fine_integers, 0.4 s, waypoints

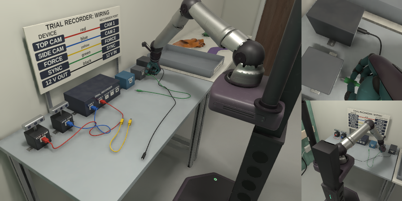R 667 -245 834, 33 38 -86, -5 -91 -42, 1, tips 18 35 106, 18 56 108, 7 45 63, -10 43 56, -22 42 51. Base. Camera -41 916 1502, 42 -73 -54, -85 -52 3
66734,-24460,83431,-26799,1625,-4420,111,1772,3474,10645,1846,5645,10817,664,4526,6255,-1041,4275,5583,-2187,4201,5067,0,0,0

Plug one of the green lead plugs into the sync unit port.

67297,-24493,83504,-26795,1547,-4421,0,1872,4274,10345,2026,4791,10265,667,4453,6337,-1065,4305,5567,-2117,4123,5151,3,8,0
